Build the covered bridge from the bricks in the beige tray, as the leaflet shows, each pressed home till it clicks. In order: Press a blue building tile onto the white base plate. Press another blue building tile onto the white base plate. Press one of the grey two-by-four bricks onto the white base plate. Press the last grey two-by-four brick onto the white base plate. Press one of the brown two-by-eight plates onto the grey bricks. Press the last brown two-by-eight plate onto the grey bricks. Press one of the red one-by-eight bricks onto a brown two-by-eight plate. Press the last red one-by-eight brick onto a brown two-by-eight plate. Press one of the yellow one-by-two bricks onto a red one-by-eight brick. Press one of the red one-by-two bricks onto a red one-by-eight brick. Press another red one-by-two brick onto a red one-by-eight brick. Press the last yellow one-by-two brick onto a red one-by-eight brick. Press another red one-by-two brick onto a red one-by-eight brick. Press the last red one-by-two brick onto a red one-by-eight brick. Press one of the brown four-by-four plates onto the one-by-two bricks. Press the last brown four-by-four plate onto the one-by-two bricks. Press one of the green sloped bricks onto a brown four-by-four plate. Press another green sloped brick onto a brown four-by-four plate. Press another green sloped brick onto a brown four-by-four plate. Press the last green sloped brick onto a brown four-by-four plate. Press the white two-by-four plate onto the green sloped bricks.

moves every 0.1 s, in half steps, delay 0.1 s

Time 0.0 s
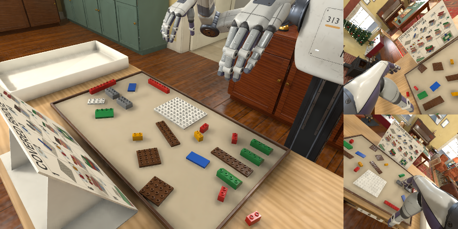C536 R510568465500600500429500430096t515488623i521606624m504606625r487607622l472604602e548576538 L537547358500600500571500570096t515512623i521394624m504394625r487393622l472396602e626530345

hold
B500497500
B500488500
B500476500
B500464500
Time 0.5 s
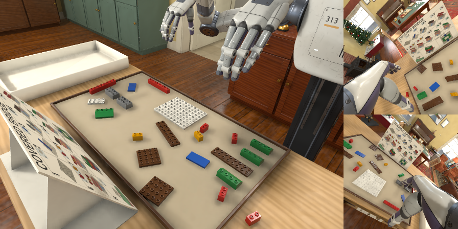C536 R508567467499600500429500430096t515488623i521606624m504606625r487607622l472604602e545576541 L535547360500600500571500570096t515512623i521394624m504394625r487393622l472396602e623530348

B500454500
B500445500
B500439500
B500434500
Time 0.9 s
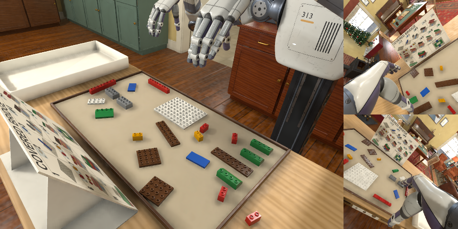C536 R492567483500600500429500430096t515488623i521606624m504606625r487607622l472604602e530576557 L519547376500600500571500570096t515512623i521394624m504394625r487393622l472396602e608530364

B500432500
B500432500
B500435500
B500439500
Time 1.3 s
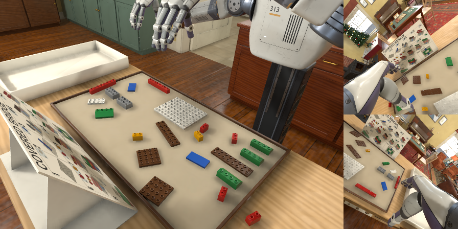C536 R472568504500600500429500430096t515488623i521606624m504606625r487607622l472604602e510576577 L498547397500600500571500570096t515512623i521394624m504394625r487393622l472396602e588530384

B500446500
B500455500
B500466500
B500476500
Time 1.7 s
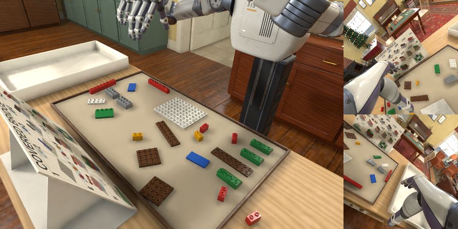C536 R457568518500600499429500430096t515488623i521606624m504606625r487607622l472604602e496576591 L484547412500600500571500570096t515512623i521394624m504394625r487393622l472396602e574530398

B500488500
hold
hold
hold
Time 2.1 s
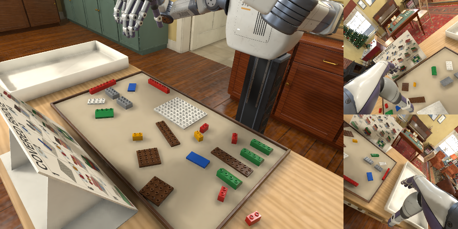C536 R456568520500600500429500430096t515488623i521606624m504606625r487607622l472604602e494576593 L483547413500600500571500570096t515512623i521394624m504394625r487393622l472396602e572530400

hold
hold
L499500501
Ri499500500m500490500r500497501
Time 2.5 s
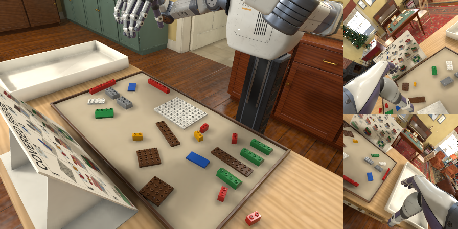C536 R456568520500600500429500430096t515488623i521606624m504606625r487607622l472604602e494576593 L482547413500600500571500570096t515512623i521394624m504394625r487393622l472396602e572530400

Ri497500500m500466493r500476499l501488505
Ri495500500m501445471r501442481l505457504
Ri495500500m502451457r502440455l507437480
Rm502473462r502462451l505450456
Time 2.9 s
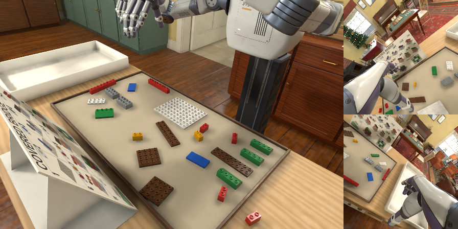C536 R456568520500600500429500430075t515488623i517605624m505551599r488550603l476560605e494576593 L483547413500600500571500570096t515512623i521394624m504394625r487393622l472396602e572530400

Rm501492480r501489468l503478458
Rm500498493r501499489
Rm500500495r501500497
Rm500500496r501500498l501500498
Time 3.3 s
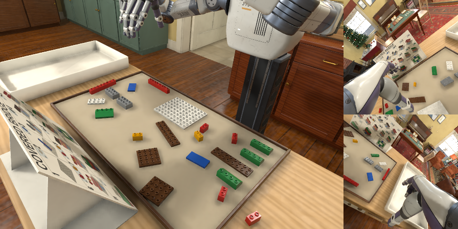C536 R456568520500600500429500430072t515488623i515605624m506543577r490539571l479538563e494576593 L483547413500600500571500570096t515512623i521394624m504394625r487393622l472396602e572530400

R502508493500502500500t500511501i500484500r500501495l500501496 L509504495
R501520480500504500500t500512501i500483498l500501497 L525512486
R503538462500512500500t500513501i500485495 L545522473
R504552445500520500500t500510496i501486483 L566530459
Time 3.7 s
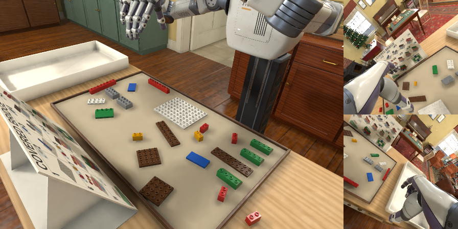C536 R456571516500600500426500432051t515500624i515588622m506543575r490540566l479539560e494575593 L487549411500600500571500570096t515512623i521394624m504394625r487393622l472396602e575532396

R505560437500526500500t500511490i501488486 L577536454
R505562434500528500500t500513483i501490490 L582536453
R505558437499528501500t500510486i500498498e477382510 L574536457e573528450
R503548449499522501500t500507494i500499499e482316513 L558528466e547514471
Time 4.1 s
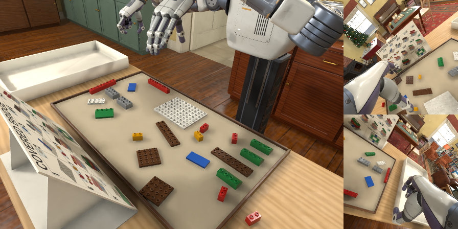C536 R457583504500600500415500447029t516515609i516574608m506543575r490540566l479539560e491563595 L502556402500600500571500570096t515512623i521394624m504394625r487393622l472396602e589539385

R502536469499518501500t500502501i501494498m500500498r500500499l500500499e493294501 L542520475e542514478
R501526477500514500500t500501499i500498500m500500499r500500501l500500499e496332477 L533514483e532512482
R501524477499512499500t501501498r500500501l501500500e491390463 L531514483
R501524472499510499500m500500501l500500501 L529514482
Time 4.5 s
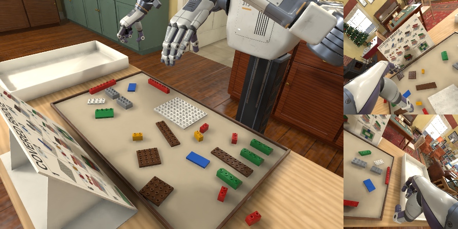C536 R457590498500600500410500456024t516518608i517572608m506543574r490540566l479539559e489529591 L510560398500600500571500570096t515512623i521394624m504394625r487393622l472396602e597542380

R500524473499510501500t501502499i500500499 L529516482
R501536462500516500500t500505498i501495498m500500499r500500498l500500499 L545522473
R503554446500526500500t500500499i500499500m501500500r500500499l500500499 L567532461
R506568430500532500500t500503499i500497500m500500499r500500499 L585538448
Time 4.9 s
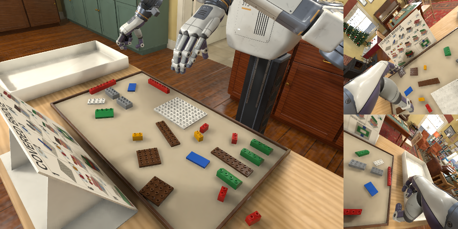C536 R457597491500600500406500467020t517522606i517570606m506543574r490540565l479539559e483517576 L518564392500600500571500570096t515512623i521394624m504394625r487393622l472396602e607546376

R508576420500534500500t500500501i499503501m500500501r500500501l500500501 L594544443
R507576424500534500500 L596544443
R505574434499532501500 L596544445e622522492
R504562453499526501500i500501500 L595544447
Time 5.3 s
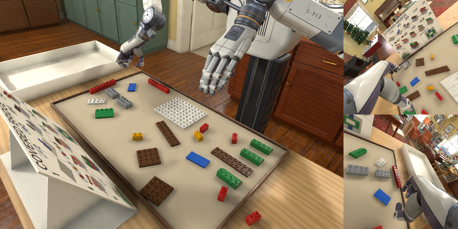C536 R459612476500600500401500489021t517522607i517572607m506543574r490540566l479539560e475515546 L537573381500600500571500570096t515512623i521394624m504394625r487393622l472396602e630552373

R503550473499518501500 L595544447
R501534489 L598546447
R499518499500504500500 L596544445
R499508501 L585538453
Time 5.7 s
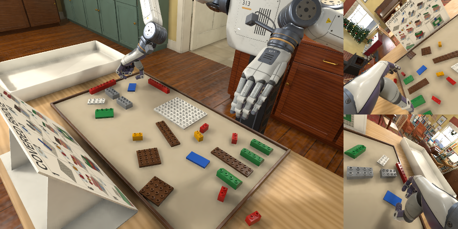C536 R459619472500600500400500497021t517522607i517572607m506543574r490540566l479539560e473518536 L556582370500600500571500570096t515512623i521394624m504394625r487393622l472396602e654555376

L564528464
L537516478
L515508489
hold
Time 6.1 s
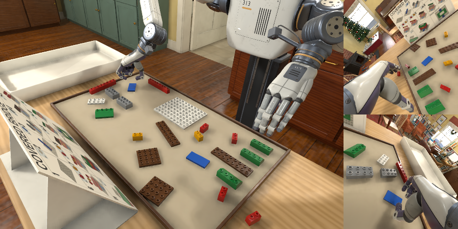C536 R459620472500600500400500498021t517522607i517572607m506543574r490540566l479539560e473519536 L565586365500600500571500570096t515512623i521394624m504394625r487393622l472396602e664554380

hold
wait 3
R501500499
hold
hold
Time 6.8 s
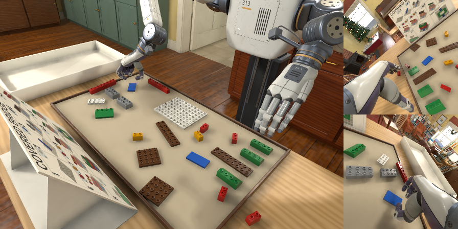C536 R459620472500600500400500498021t517522607i517572607m506543574r490540566l479539560e473519536 L565586365500600500571500570096t515512623i521394624m504394625r487393622l472396602e664554380

hold
R501518499
R500534497
R500542497
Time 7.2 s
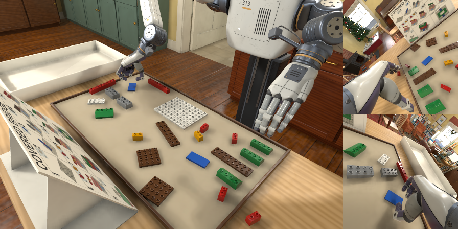C536 R459623472500600500400500498021t517522607i517572607m506543574r490540566l479539560e472520534 L565586365500600500571500570096t515512623i521394624m504394625r487393622l472396602e664554380

R499538496500498500500
R501530499
R501520499
R500510500
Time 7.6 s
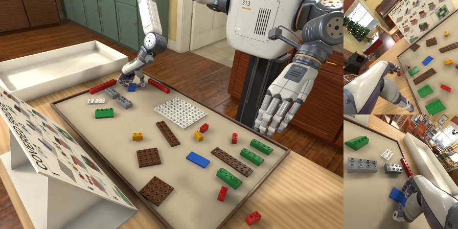C536 R459629472500600500400500497021t517522607i517572607m506543574r490540566l479539560e471524531 L565586365500600500571500570096t515512623i521394624m504394625r487393622l472396602e664554380

hold
hold
Rt501505500i501496501
hold
Ri500495501
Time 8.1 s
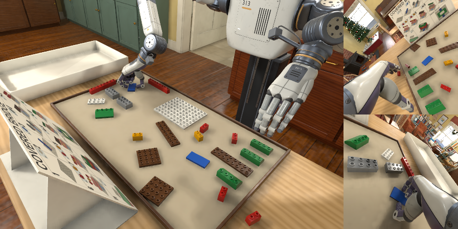C536 R459629472500600500400500497017t517525607i517570608m506543574r490540566l479539560e471524531 L565586365500600500571500570096t515512623i521394624m504394625r487393622l472396602e664554380

Rt500501500i500498500
Rt500499499i500498499m500500499r500500499l500500499
Rt500502498i501496498m500500497r500500497l501500498
Rt500504498i501495498l501500497
Rm500500497r500500497
Rt500506499i500494499m500500497r500500497l501500497
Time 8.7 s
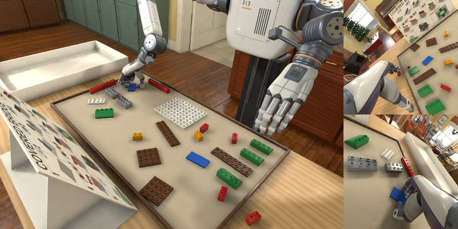C536 R459630472500600500400500497015t517525606i518568607m506543571r490540563l479539557e471524531 L565586365500600500571500570096t515512623i521394624m504394625r487393622l472396602e664554380

Rm500500497r500500497
Rm500500497r500500497l500500498
Ri501494498m500500497r500500497l500500498
R500498500
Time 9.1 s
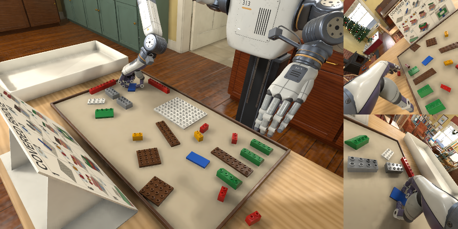C536 R459629472500600500400500497015t517525607i517567608m506544568r491540560l479539554e471524531 L565586365500600500571500570096t515512623i521394624m504394625r487393622l472396602e664554380

R500490500m500500497r500501497l500501498
R500478500
R500462500499504501500
R511452488499510501500m500501498r499501499l500501499
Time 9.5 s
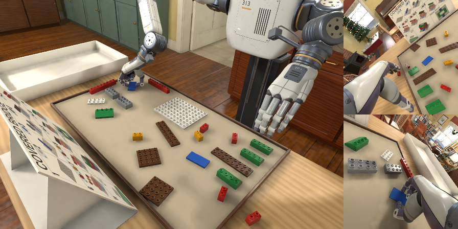C536 R459626472500600500400500498015t517525607i517567608m506544565r491541557l479540552e472522533 L565586365500600500571500570096t515512623i521394624m504394625r487393622l472396602e664554380

R530452468500520500500
R553464442500530500500e514494426
R553484442501530499500m500501499r500501499l500501499e506518430
R533498465e499524463
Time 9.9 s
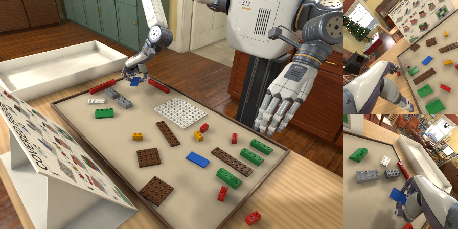C536 R467618463500600500401500514016t517525607i517567608m506545563r490542557l478541551e474520523 L565586365500600500571500570096t515512623i521394624m504394625r487393622l472396602e664555380

hold
hold
hold
hold
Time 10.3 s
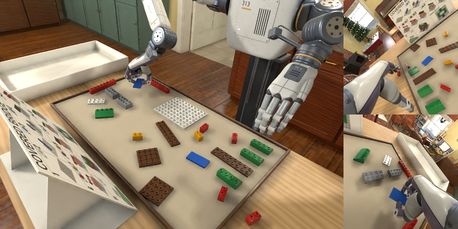C536 R468618462500600500401500517016t517525607i517567608m506545563r490542556l478542551e473522522 L565585365500600500571500570096t515512623i521394624m504394625r487393622l472396602e664555380

hold
hold
R501494501
R501486499
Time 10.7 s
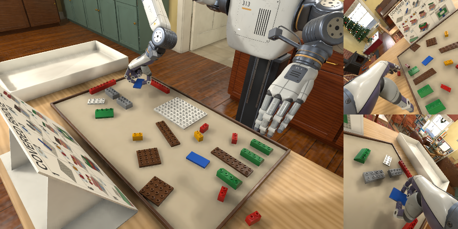C536 R468618462500600500401500516016t517525607i517567608m506545563r490542556l478542551e473522522 L565586365500600500571500570096t515512623i521394624m504394625r487393622l472396602e664555380

R509484492500502500500e501498499
R512486486e499504496 Le501494499
hold
hold
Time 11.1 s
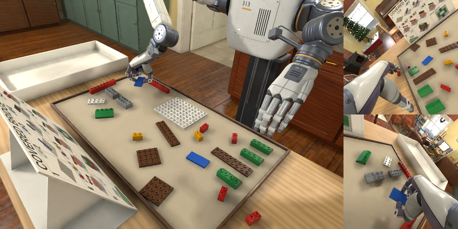C536 R470615460500600500402500517016t517525607i517567608m506545563r490542556l478542551e473522522 L565586365500600500571500570096t515512623i521394624m504394625r487393622l472396602e664554380

hold
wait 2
R500484500500494500500
R501468501500484500500
R498454507499466501500
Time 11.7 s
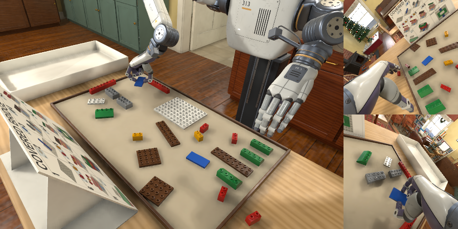C536 R470614460500600500401500515016t517525607i517567608m506545563r490542556l478542551e474520524 L565586365500600500571500570096t515512623i521394624m504394625r487393622l472396602e665554380

R494452514499452501500
R487452528500440500500
R482458540500434500500
R478464550500430500500
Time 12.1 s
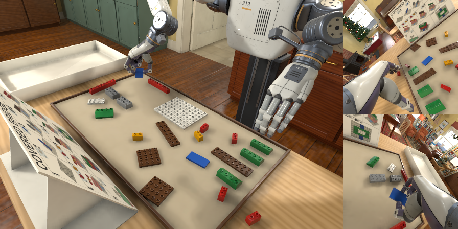C536 R468605464500600500402500481016t517525607i517567608m506545563r490542556l478542551e474516542 L565586365500600500571500570096t515512623i521394624m504394625r487393622l472396602e665554380

R476468554499428499500
R477470555499430499500e526540651
R477472555500430500500e532552640
R477474553501432501500
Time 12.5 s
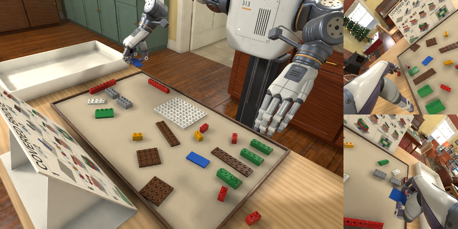C536 R464598474501600499422500438016t517525607i517567608m506545563r490542556l478542551e479522571 L565586365500600500571500570096t515512623i521394624m504394625r487393622l472396602e665554380

R478474550500434500500e538542595
R479478543500444500500
R483480535500456500500
R489488523500474500500
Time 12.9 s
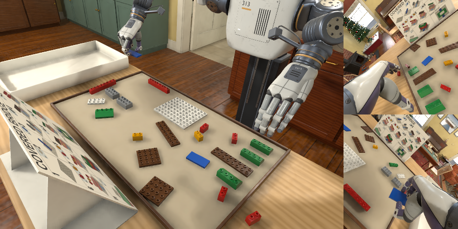C536 R460593483500600499453500412016t517525607i517567608m506545563r490542556l478542551e485530586 L565586365500600500571500570096t515512623i521394624m504394625r487393622l472396602e665554380

R492492515500488500500
R498498507
hold
hold
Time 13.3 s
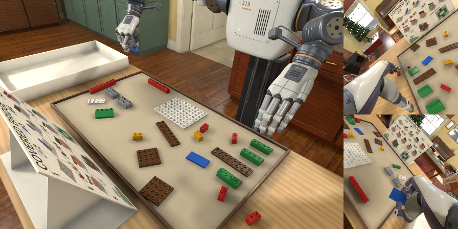C536 R459592486501600499460499408016t517525607i517567608m506545563r490542556l478542551e486534589 L565586365500600500571500570096t515512623i521394624m504394625r487393622l472396602e665554380

hold
R499500501
R496500504
R494500508500502500500
R491500517500504500500
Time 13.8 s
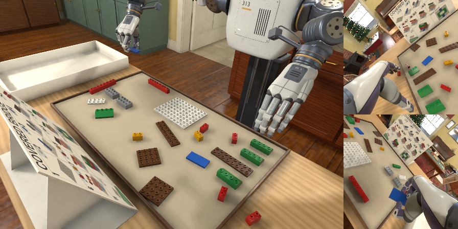C536 R458592487500600499460500408016t517525607i517567608m506545563r490542556l478542551e486534589 L565586365500600500571500570096t515512623i521394624m504394625r487393622l472396602e664554380

R488500522501504501500e509520516
R485502525501506501500e510522518
R484502528500506500500e513530521
R484506528e513542521
